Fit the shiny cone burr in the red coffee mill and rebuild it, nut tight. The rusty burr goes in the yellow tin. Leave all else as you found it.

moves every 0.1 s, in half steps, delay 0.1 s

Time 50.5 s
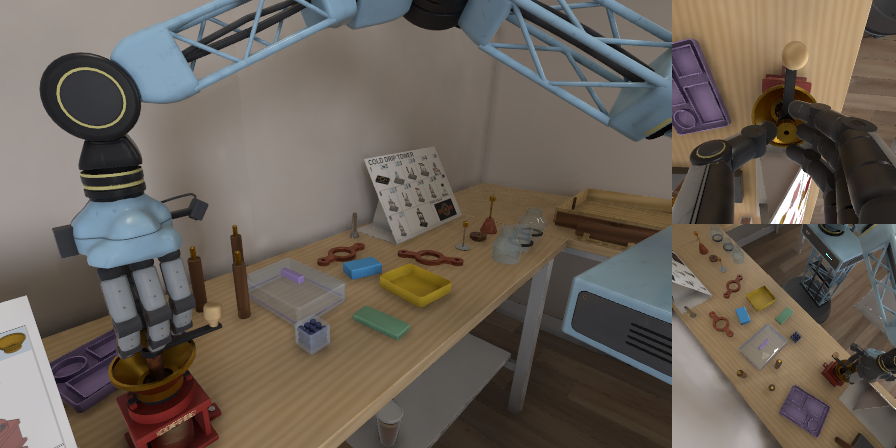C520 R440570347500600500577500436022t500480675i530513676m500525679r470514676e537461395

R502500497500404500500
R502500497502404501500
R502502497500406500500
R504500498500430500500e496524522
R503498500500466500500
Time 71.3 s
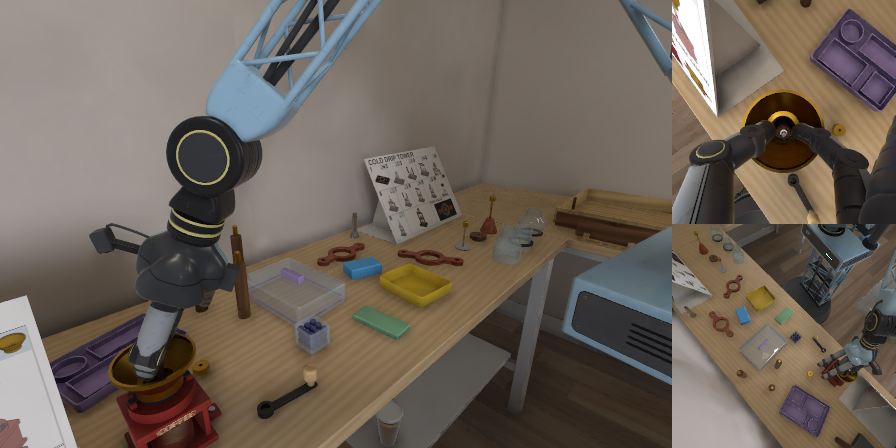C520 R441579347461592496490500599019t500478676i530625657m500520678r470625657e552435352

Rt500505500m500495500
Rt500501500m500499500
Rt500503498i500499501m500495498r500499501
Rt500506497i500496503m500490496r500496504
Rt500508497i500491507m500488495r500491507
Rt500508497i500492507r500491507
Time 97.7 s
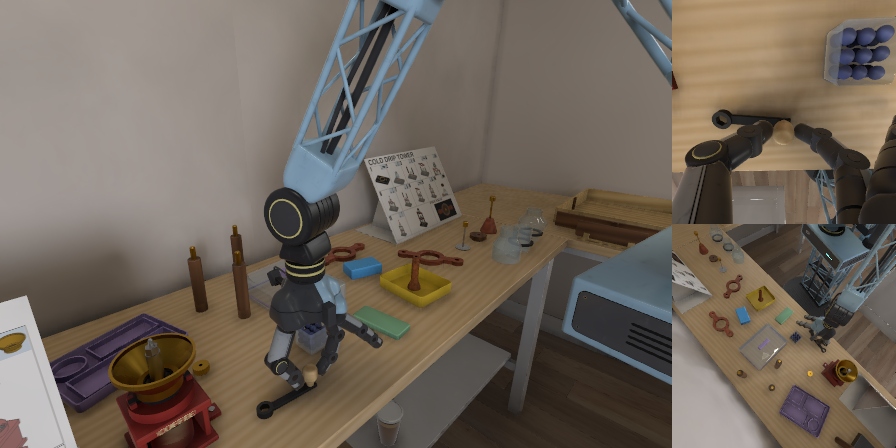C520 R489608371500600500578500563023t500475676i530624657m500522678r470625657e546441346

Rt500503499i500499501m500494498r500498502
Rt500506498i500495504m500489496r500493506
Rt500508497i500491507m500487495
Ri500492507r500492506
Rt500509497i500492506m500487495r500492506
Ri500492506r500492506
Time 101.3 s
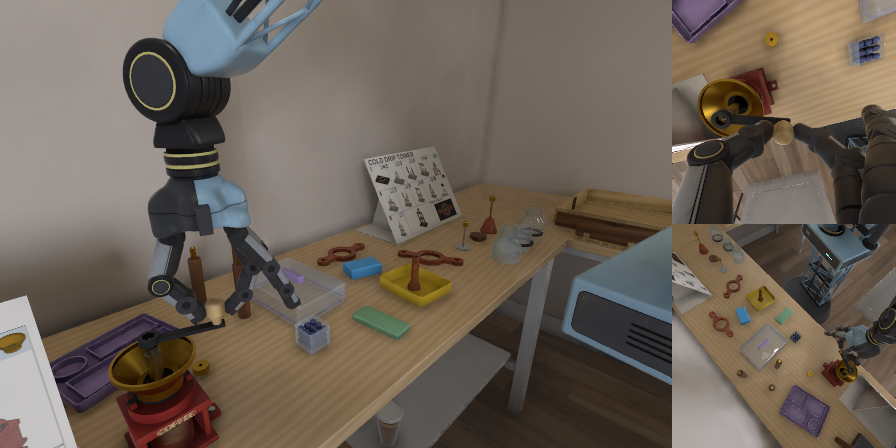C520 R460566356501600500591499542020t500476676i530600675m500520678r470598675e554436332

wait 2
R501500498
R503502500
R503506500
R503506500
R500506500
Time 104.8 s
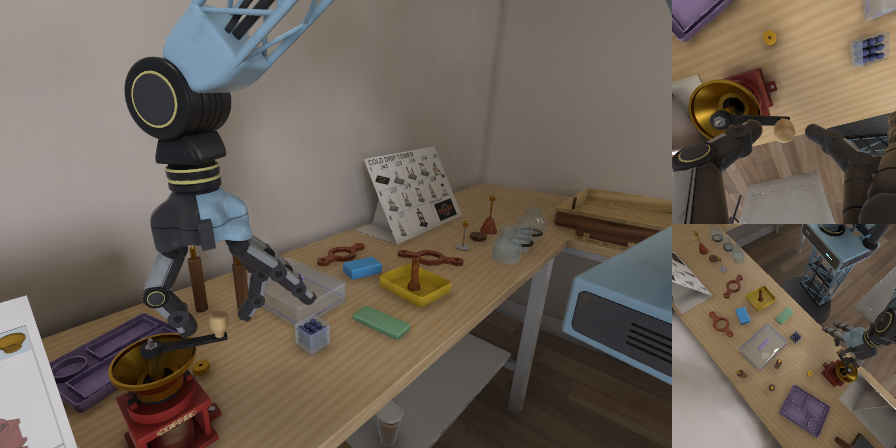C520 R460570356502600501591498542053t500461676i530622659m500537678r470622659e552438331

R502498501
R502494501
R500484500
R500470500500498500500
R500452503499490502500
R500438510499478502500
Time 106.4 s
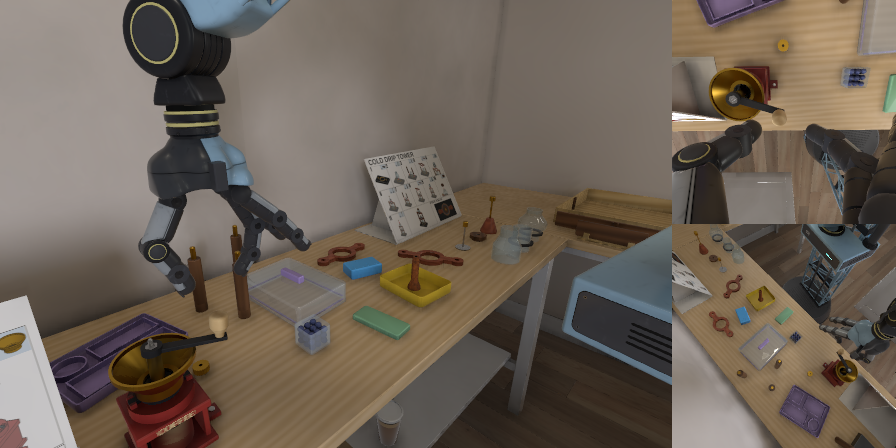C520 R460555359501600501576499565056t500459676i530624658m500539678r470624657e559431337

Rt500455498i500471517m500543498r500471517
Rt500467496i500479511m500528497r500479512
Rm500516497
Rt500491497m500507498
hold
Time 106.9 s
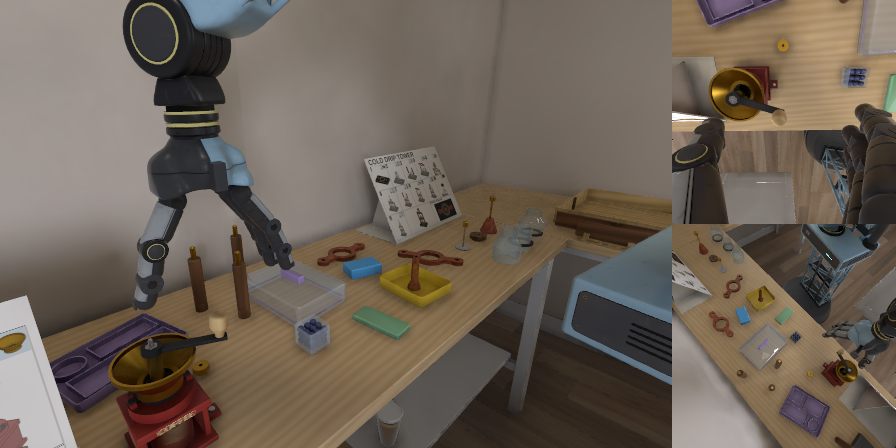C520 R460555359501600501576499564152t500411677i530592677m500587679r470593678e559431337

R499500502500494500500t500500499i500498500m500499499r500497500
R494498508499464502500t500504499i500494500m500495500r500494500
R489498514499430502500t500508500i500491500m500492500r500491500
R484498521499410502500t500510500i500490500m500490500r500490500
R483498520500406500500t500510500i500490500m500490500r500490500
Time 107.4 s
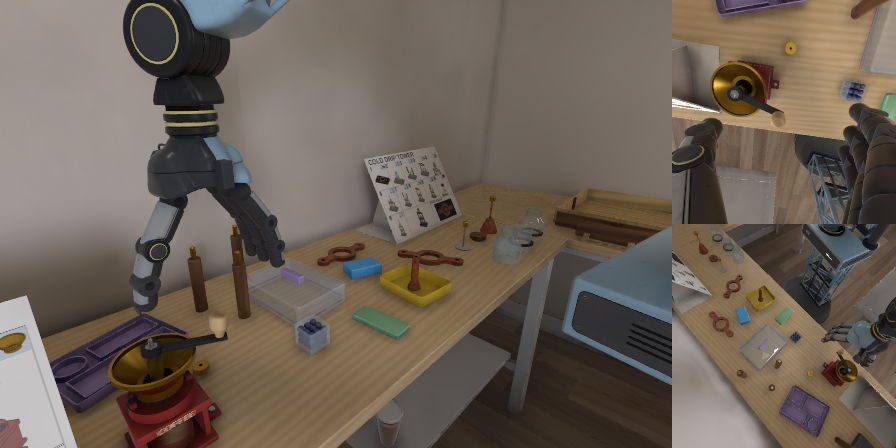C520 R459555360500600500559500581149t500412676i530585678m500585678r470585679e558431341

R481498518500404500500t500509499i500490499m500489499r500490499
R484498518500404500500t500507499i500489499m500489499r500490499
R483500520500406500500t500506500i500489500m500489500r500490500
R483500520500406500500t500506500i500489500m500490500r500490500
R483500520498406499500t500507500i500489500m500489500r500489500
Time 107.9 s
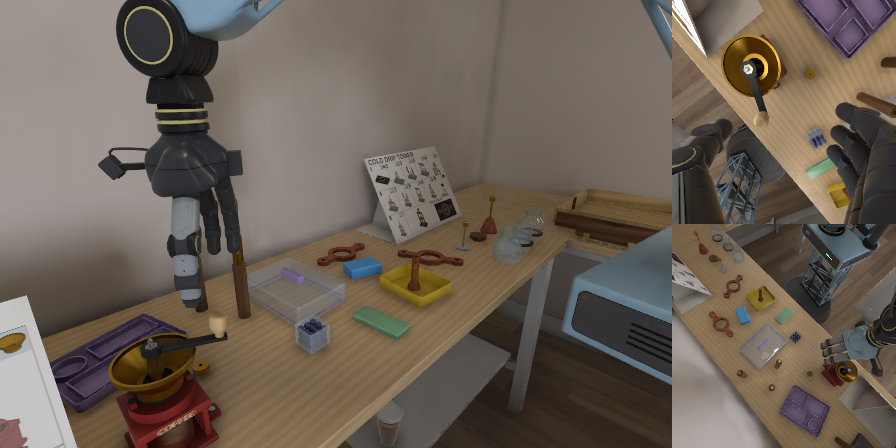C520 R454555365500600500478500597120t500425676i530568678m500568678r470569678e555432352

R484498518498404499500t500508500i500488500m500489500r500489500
R484500518500404500500t500509499i500488500m500488500r500489500
R484502518499406502500t500509499i500488500m500488500r500489500
R484504518499406502500t500510500i500488500m500488500r500488500
R484502518500406500500t500510500i500488500m500488500r500488500
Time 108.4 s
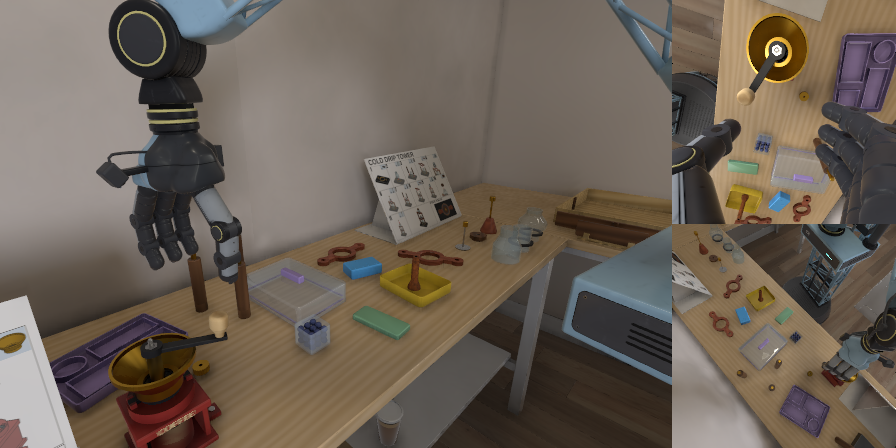C520 R450555369501600500412501547093t500435676i530551678m500552678r470553678e552434363

R485502516500404500500t500511500i500488500m500488500r500488500
R488504516500404500500t500511500i500488500m500488500r500488500
R488504516500406500500t500510500i500489500m500489500r500488500
R488504513500406500500t500511500i500495500m500495500r500495500e493514532
R488506513499406502500t500511500i500496500m500496500r500495500
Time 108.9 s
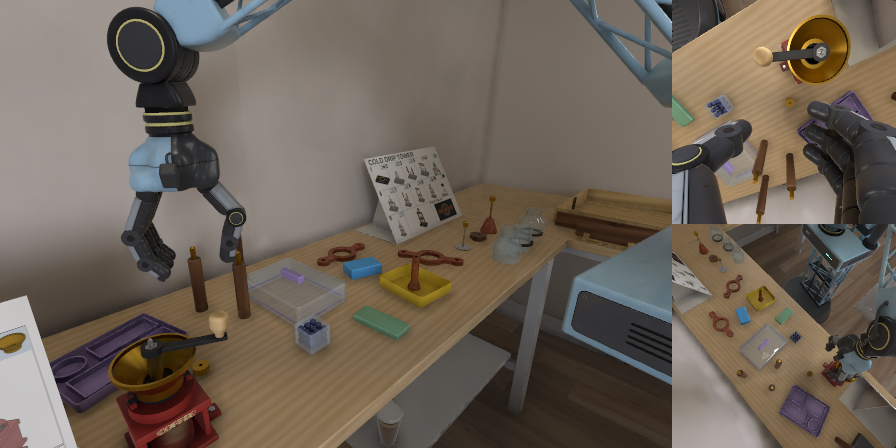C520 R446556374501600501406501465062t500449676i530534678m500535678r470536678e550438374

R489508514500404500500t500512500m500498500
R489508514500404500500t500512500
R490508510500404500500t500502500i500498500m500498500r500498500
R491510508500406500500t500501500i500500501m500499500r500499500
R493512510500406500500t500502500
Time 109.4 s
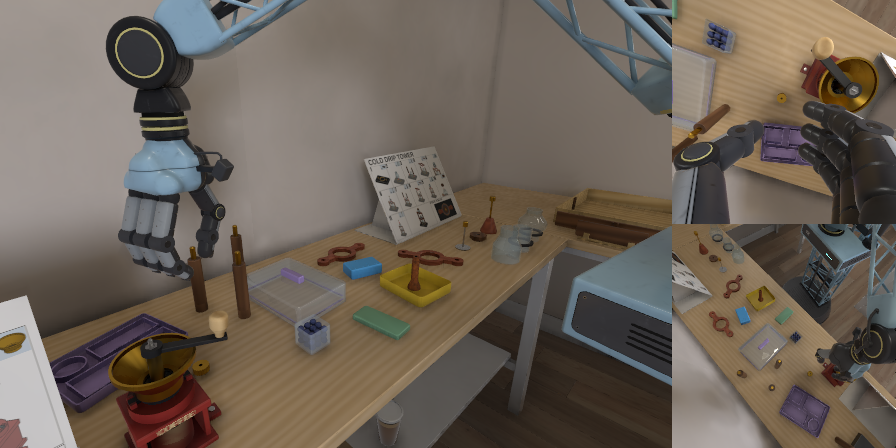C520 R443558377500600501465501406044t500463676i530530678m500531678r470531678e548442384

R493514510499406502500t500502500i500499500
R493516510499404502500t500506499i500498499m500498500r500498499
R494518508500404500500t500503500i500500499m500501500r500500499
R495522506500404500500i500500499m500499500r500499500
R496526505500406500500t500501500i500501500m500501500r500501500
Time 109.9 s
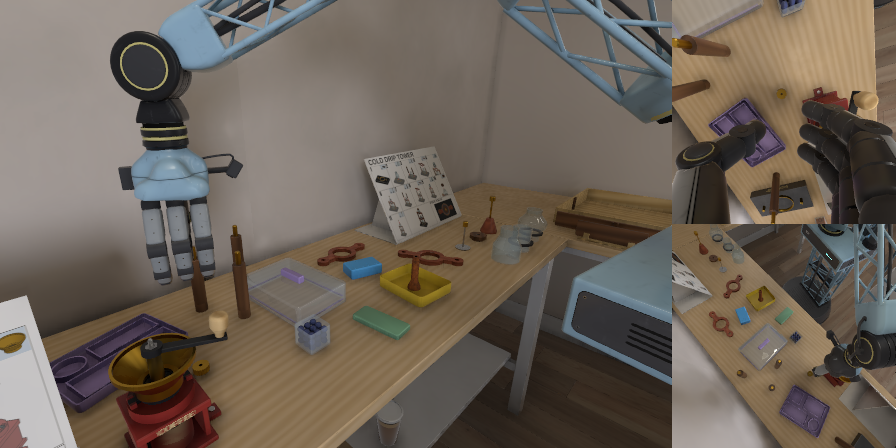C520 R441561379500600500547500412040t500466676i530529678m500529678r470529678e547448394

R498530506500406500500
R496536505500404500500r500501500
R498550503499402502500
R498562503499408502500
R500584503500438500500
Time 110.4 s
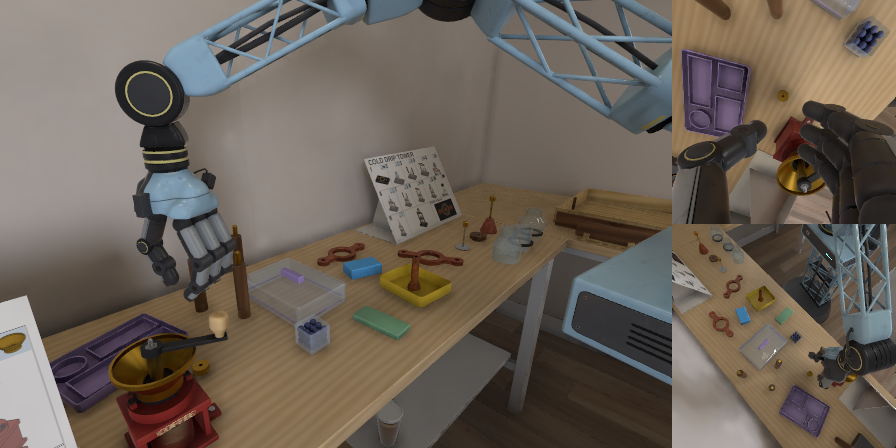C520 R440570380500600500598500478040t500467676i530530678m500530678r470530678e544457404

R499602502500472500500
R500612500
R500606500
R500588500
R500564500
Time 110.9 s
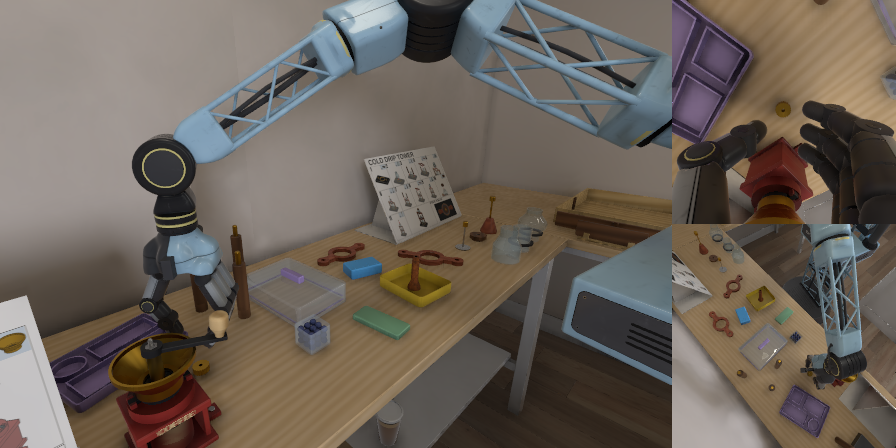C520 R439595380501600499600499507040t500467676i530530678m500530678r470530678e537471409

R502534501
hold
hold
hold
R498514499
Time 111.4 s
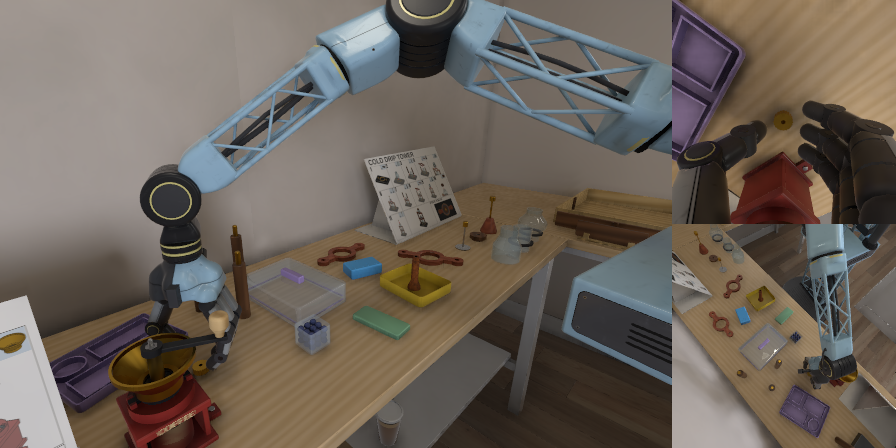C520 R439604380500600499600500506040t500467676i530530678m500530678r470530678e535476409

R498528496502500501500
R498538496
R498534496
R500522500500502500500
hold
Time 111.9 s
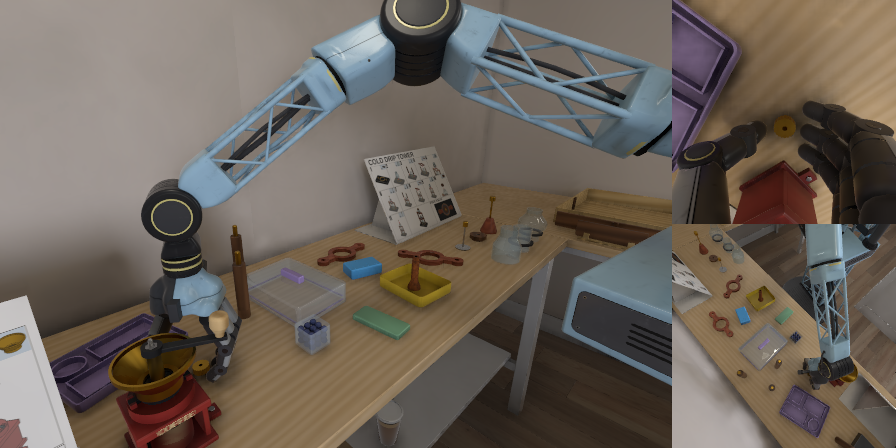C520 R439610379500600500600500506040t500467676i530530678m500530678r470530678e533479408

hold
R500498503t500501500i500499500m500499500r500499500
R501496506t500505500i500496500m500495500r500496500
Rt500508500i500492500m500492500r500492500
R502496501t500511500i500490500m500490500r500490500
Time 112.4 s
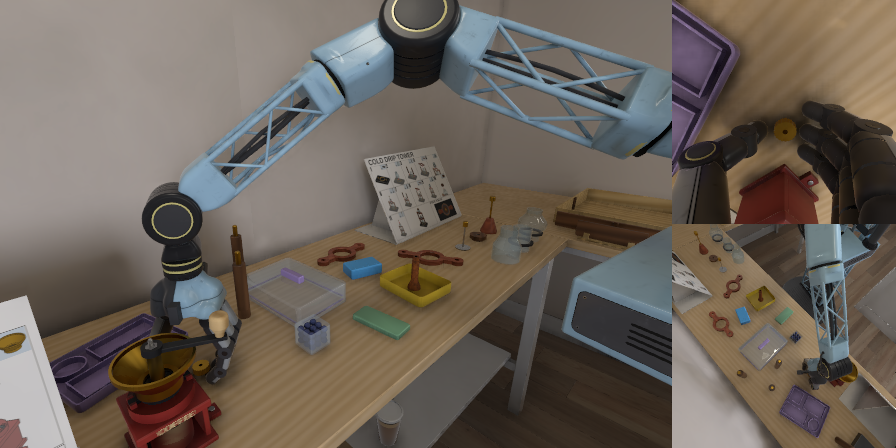C520 R439611380500600500600500505036t500469676i530528678m500528678r470529678e533480408

Rt500502500i500499500m500499500r500499500
R500498500t500507498i500497499m500497499r500497499
Rt500510496i500496499m500495498r500497499
Rt500513495i500494498m500493498r500494498
Ri500495499m500492498r500495499
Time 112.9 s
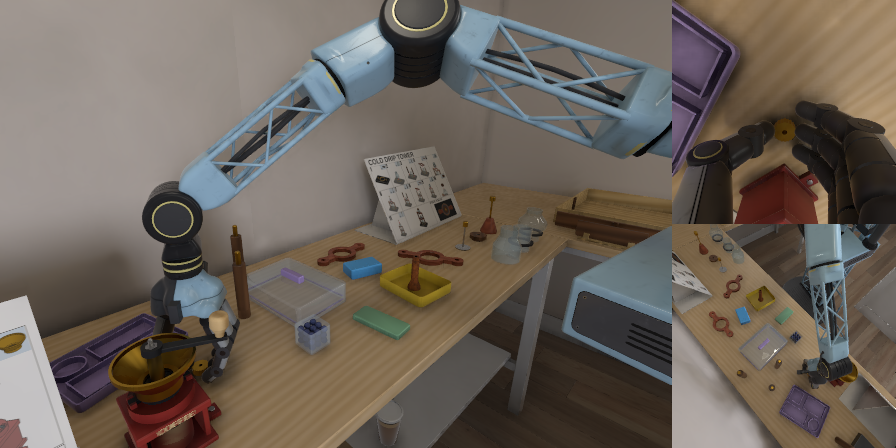C520 R439611380500600500600500505023t500477675i530521677m500524678r470521677e533479408

Rt500509497i500497499m500490497r500496499
Rt500507498i500498500m500488497
hold
Rt500507498m500487496r500499500
Ri500499500r500499500
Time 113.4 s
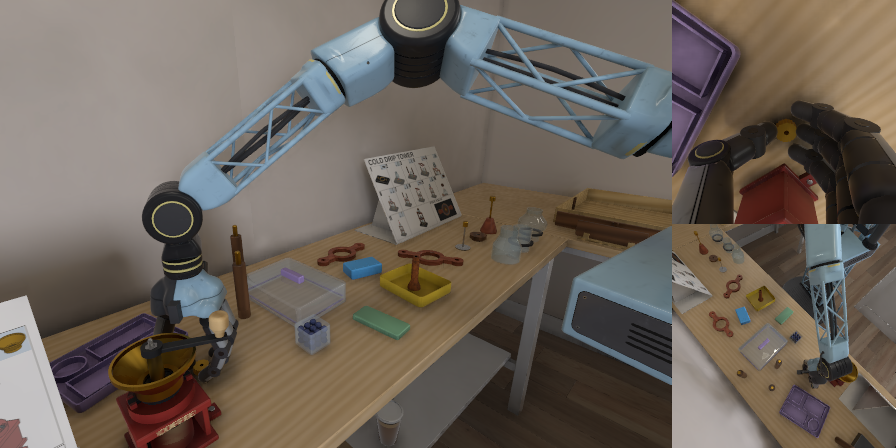C520 R439610380500600500600500505022t500480674i530516676m500525679r470517676e533479408

hold
hold
R500486500
R500468500
R500444500
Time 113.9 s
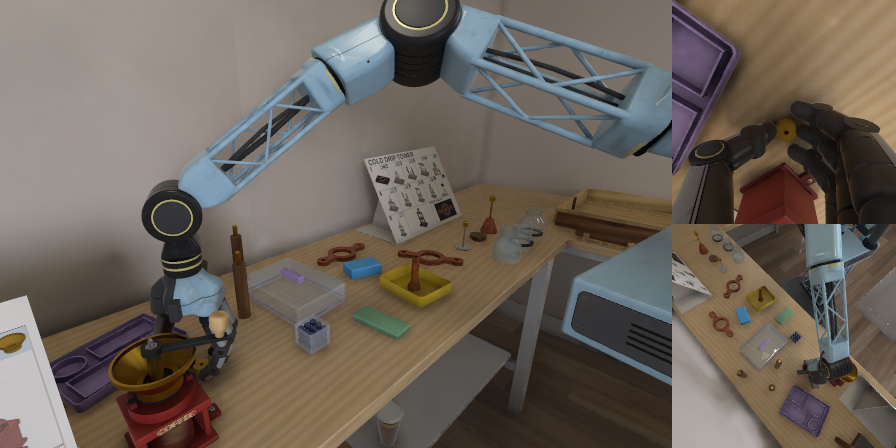C520 R439610380500600500600500505022t500480674i530516676m500525678r470516676e533479408

R501424498500498500500
R500400493500496500500
R501384488500496500500
R502376481500496500500
R502378471498494499500
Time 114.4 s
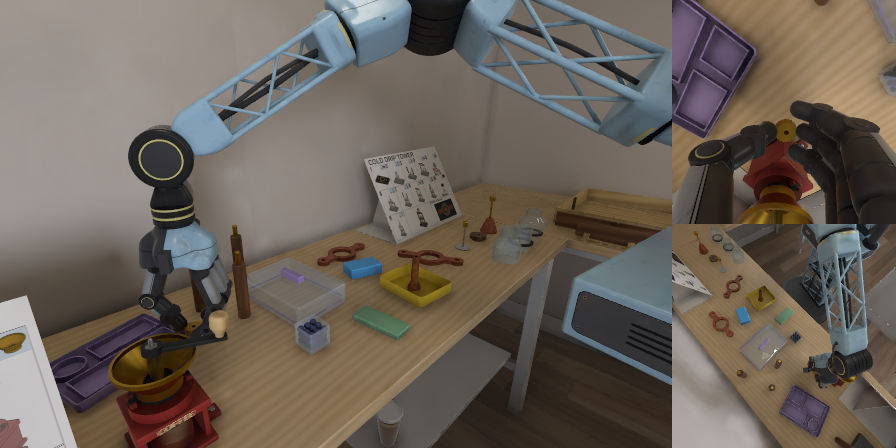C520 R439586378499600500600501508022t500480674i530516676m500525678r470516676e539467407

R502386451500494497500
R502398431501494498500
R504426405500496500500i500499500m500486496r500499500
R506456392500496500500
R507494398
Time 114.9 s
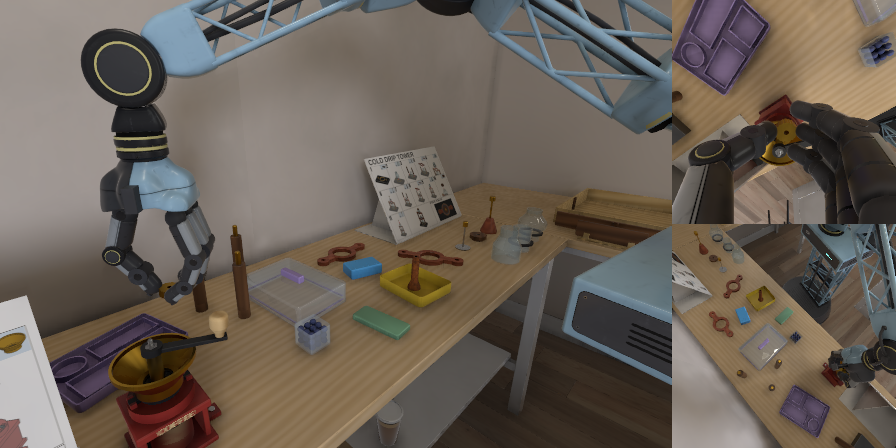C520 R440561362499600500599501512022t500480674i530515676m500525678r470516676e544455399

R504520415498496499500
R503534450498498499500
R501532478
R502520494
hold
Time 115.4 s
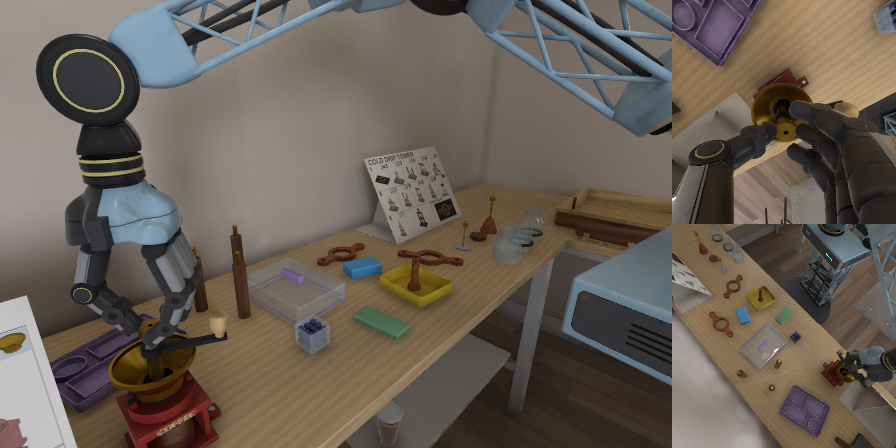C520 R441566347500600500599500514022t500479674i530515676m500525678r470515676e539456391

hold
hold
hold
R497500500502500494500
R494500501502500487500
R491502498502500484500
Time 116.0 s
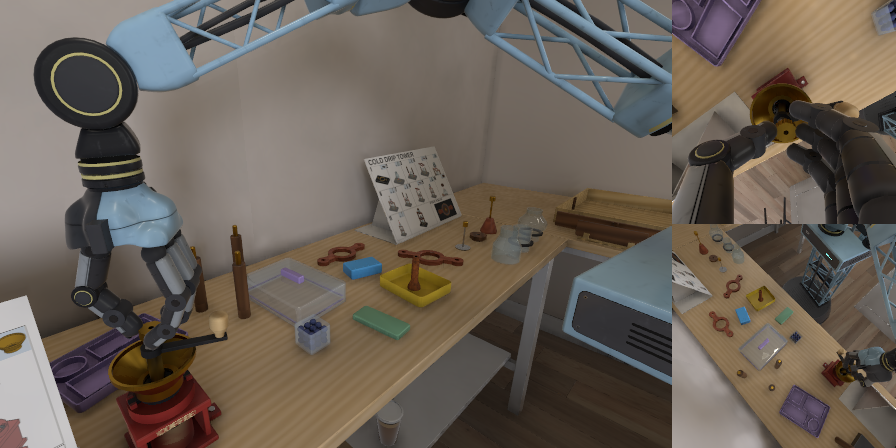C520 R440567347502600501599498514022t500479674i530515676m500525678r470515676e539457391

R491504498502500484500
R494506498501500488500t500508498m500485495
R497510498
R500510500
R502508501
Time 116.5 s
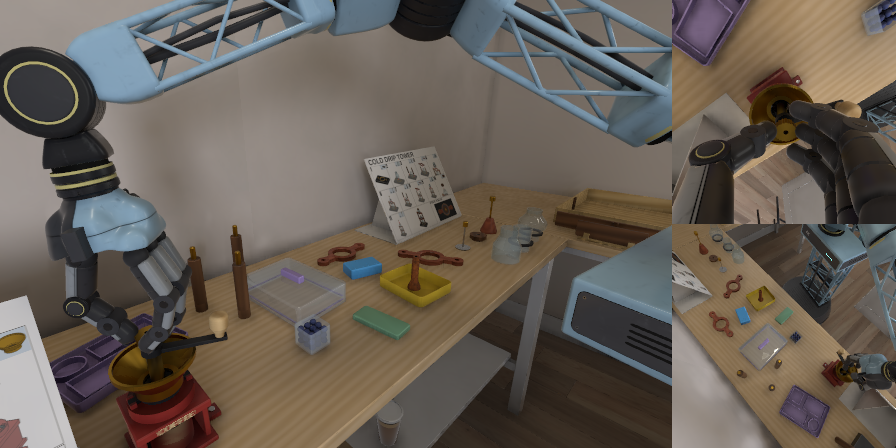C520 R439568347512599502598488514022t500479675i530515676m500524678r470515676e533464388

R500510500
R500500500
R501496498
hold
hold
hold
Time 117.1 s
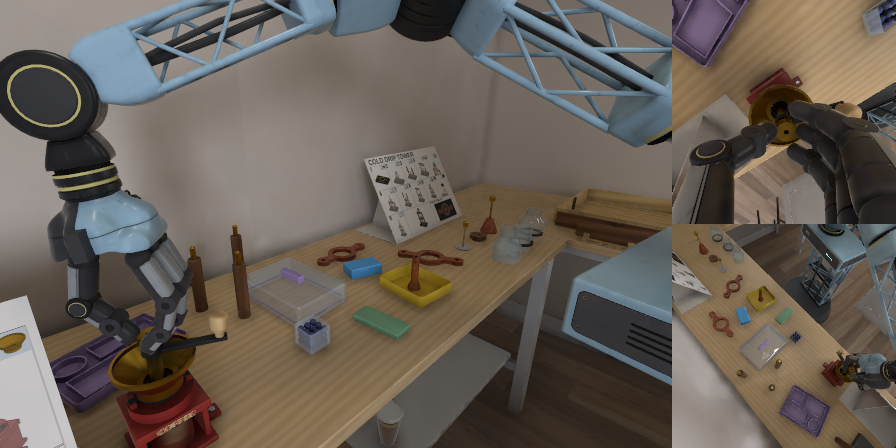C520 R439569347512599502598488513022t500480675i530515676m500525679r470515676e533464388

hold
R501500498500518500500
R502502501500540500500
R503502502500560500500
R503500502498574499500t500507498i500499500m500483494r500499500
R505500504498586499500
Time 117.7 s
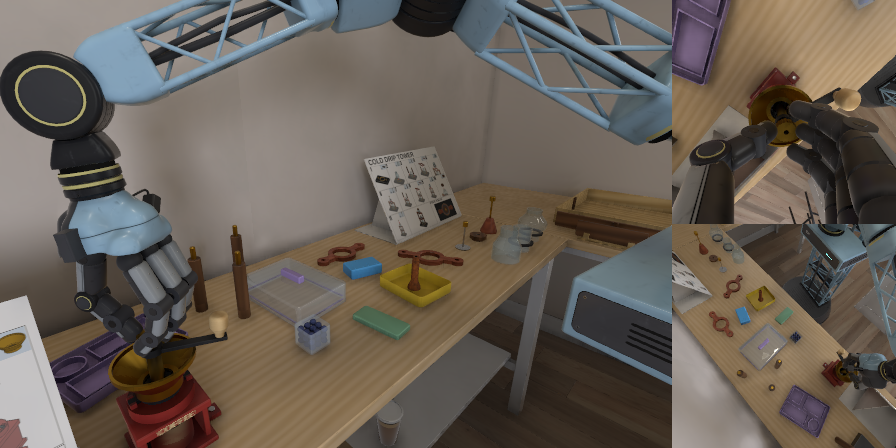C520 R439569347512599498598488483022t500480675i530515676m500525678r470515676e533463387

R506500502500594500500
R506500502500598500500
R507500500500598500500
R507502500498598499500
R506500499498598499500
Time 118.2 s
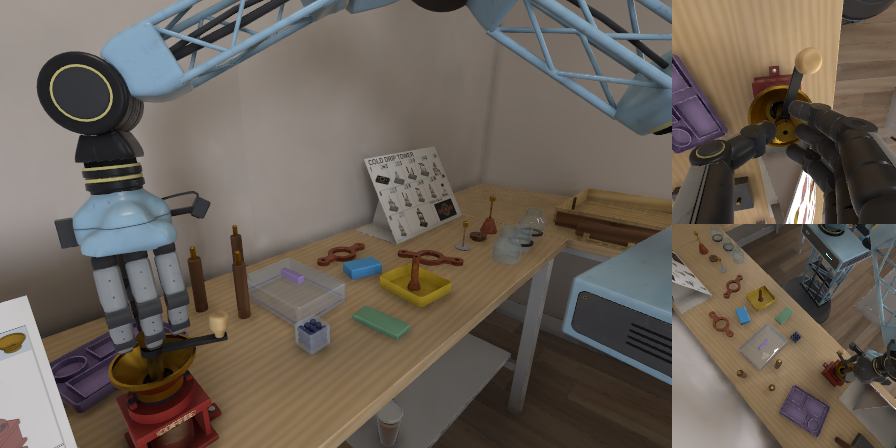C520 R440569348506599490553488416022t500479675i530514676m500524678r470514676e538456386

R507500498498598499500
R505500496500596500500
R505500496500594500500
R505500496500594500500
R505500494500594500500
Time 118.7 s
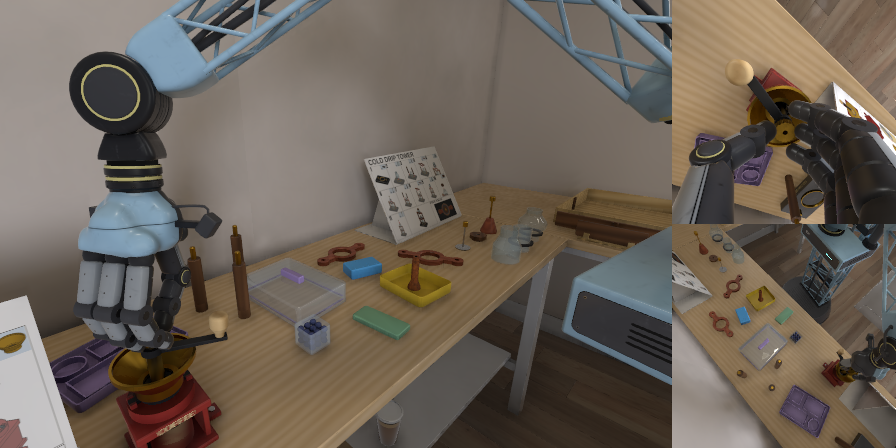C520 R441569347496599488471488405021t500479675i530514676m500523678r470514676e543447379

R505500494500594500500
R502500494500592500500
R502500494500590500500
R500500493500590500500
R500500493500590500500
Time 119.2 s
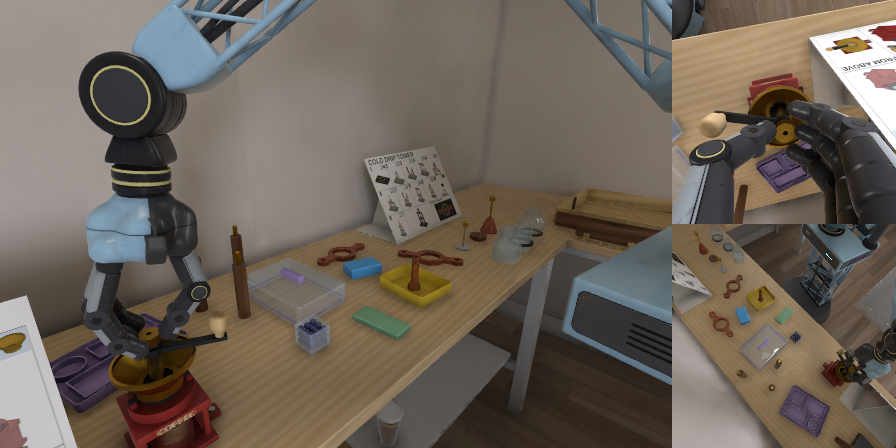C520 R442569346489599494411488457021t500479675i530514676m500523678r470514676e547440365

R500500493500590500500
R499500492500590500500
R499500492500590500500e500506424
R498500493501590498500
R498500493501592498500
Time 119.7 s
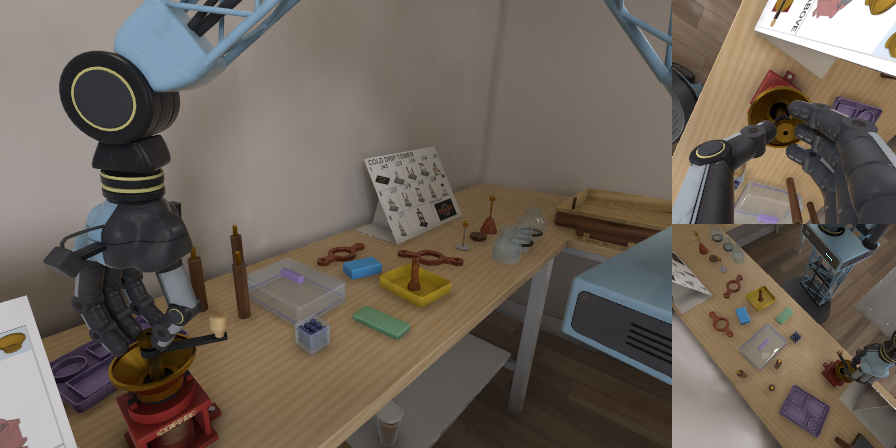C520 R441569346488599502405488527021t500479675i530514676m500523678r470514676e547439349

R496500495503594500500
R496500495502594501500
R495500494500594500500
R495500496500594500500
R495500496501596498500t500508498
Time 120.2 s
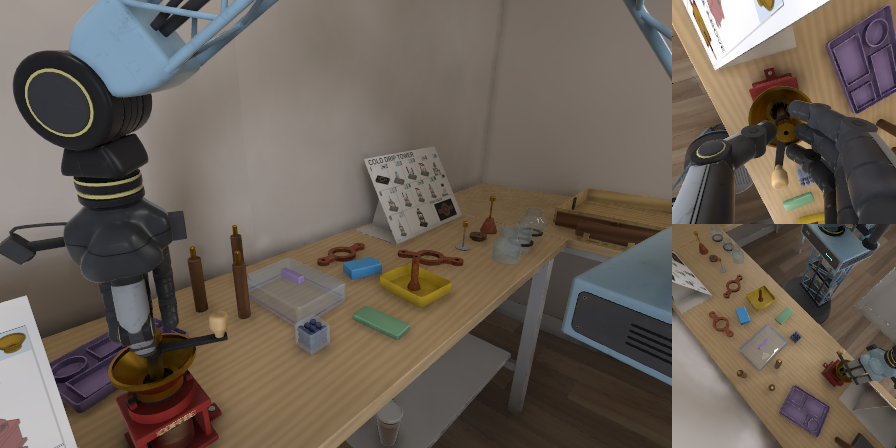C520 R440569346495599511464488592021t500479675i530514676m500524678r470514676e545445334

R494500498501598498500i500499500
R496500499500600500500m500483494
R497500500500602500500
R497500500500602500500m500482494r500499500
R498502503498602499500
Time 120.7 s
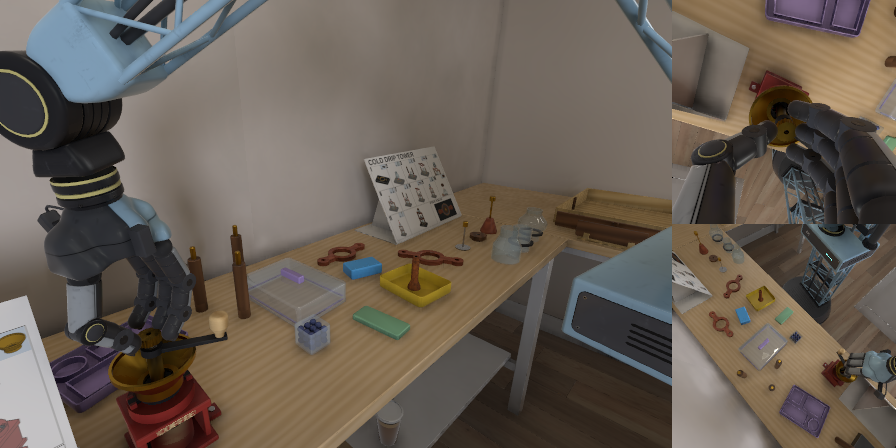C520 R439569346505599511549488586021t500480676i530513676m500524678r470514676e541453325

R499500502498602499500t500508497
R500500503498602499500e484530485
R500500503498602499500
R502502501500598500500
R502500501500566500500
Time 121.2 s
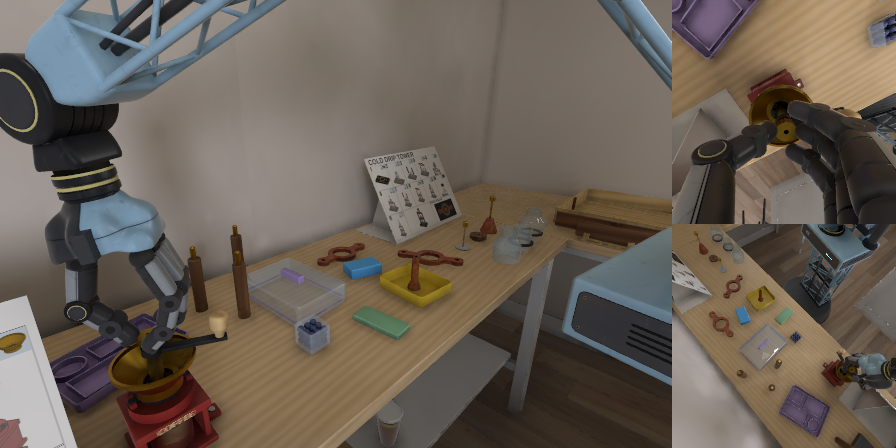C520 R439569348512599502598488514021t500480676i530513676m500524678r470513676e537460321

R501500498500528500500
hold
hold
R500500500500500500500
hold
hold
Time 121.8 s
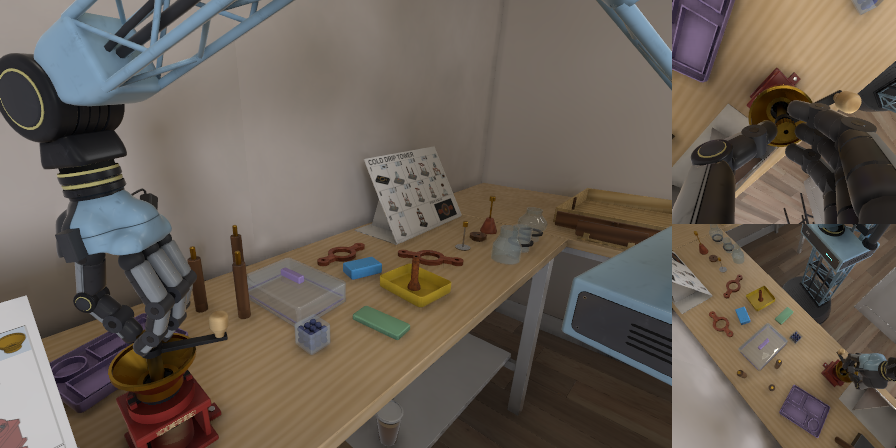C520 R439569348512599499599488493021t500480676i530513676m500524678r470513676e536461321

hold
R501500498500498500500i500499500m500484495
R500502497500496500500t500504499m500493498
R500502497500494500500t500499500i500501500m500501500
R500502497500494500500r500501500
R501500498500492500500t500499500i500502500
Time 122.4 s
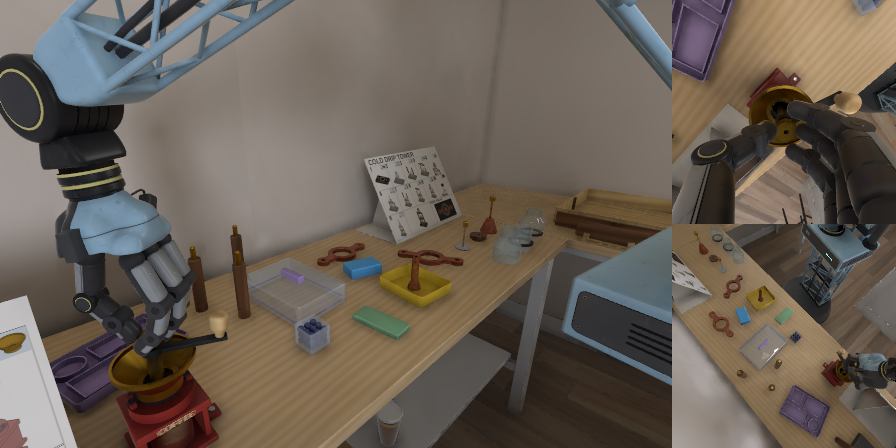C520 R439569348512599500599488495023t500479676i530512676m500525678r470513676e536462321

R501500498500484500500t500499500i500502500m500500499r500502500
R501500496499456502500t500498500i500503500m500501500r500503500
R501502496499424504500t500493500i500508501m500505500r500508501
R502500497498406506500t500489500i500512502m500509500r500512502
R504500498498402506500t500492500i500512502r500511502
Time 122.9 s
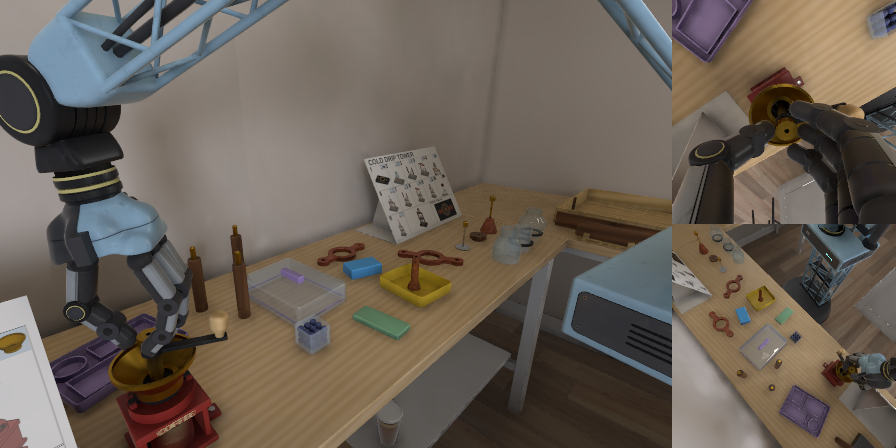C520 R439570347510599503596489525028t500476676i530516676m500528678r470517676e537459321

R504500498496404505500m500503500r500508501
R505500496496404505500t500499500m500498500
R504500498495404504500i500502500m500496500r500503500
R504502501496406502500m500496500
R502500501494408501500i500501500m500497500
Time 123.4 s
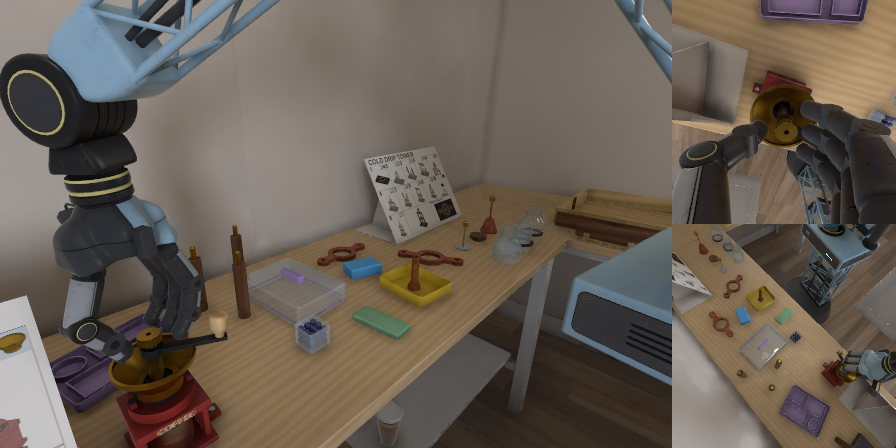C520 R440570346503600505543494590041t500468676i530528678m500532678r470528678e541451328

R504502501494408501500e505482539
R503500502494408501500
R503500502496406499500
R500500503497404498500
R500500503498402499500
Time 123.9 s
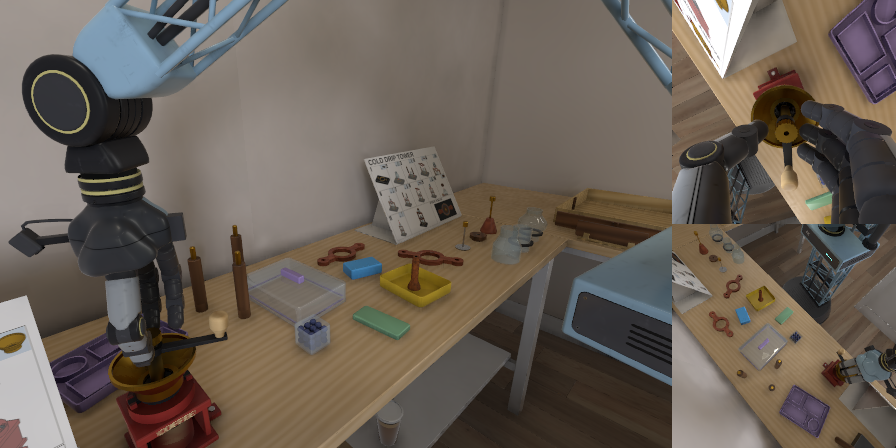C520 R440571346500600501463498593038t500468676i530529678m500530678r470529678e542447339

R500500500500400500500
R501500498500400500500
R502500501498400499500
R502500501498400499500
R500498503500400500500
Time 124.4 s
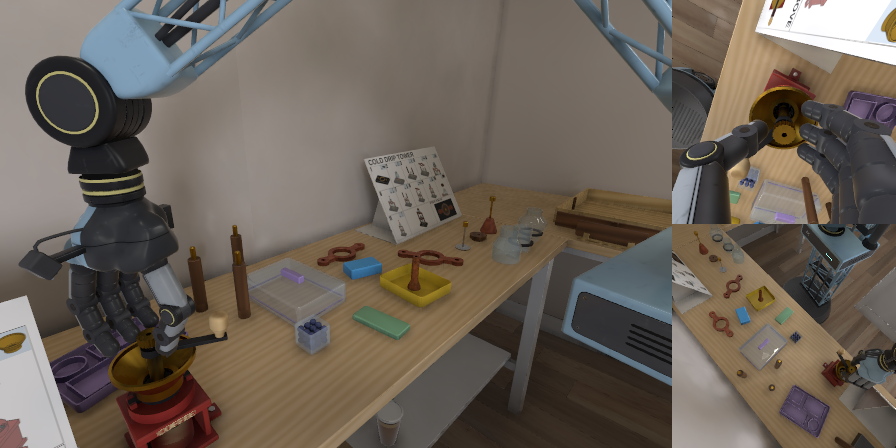C520 R440571346500600501405500530038t500468676i530529678m500530678r470529678e542446350

R500498500500400500500
R502500501500400500500
R502500501500398500500
R500500500500398500500e496504535
R500500500500400500500
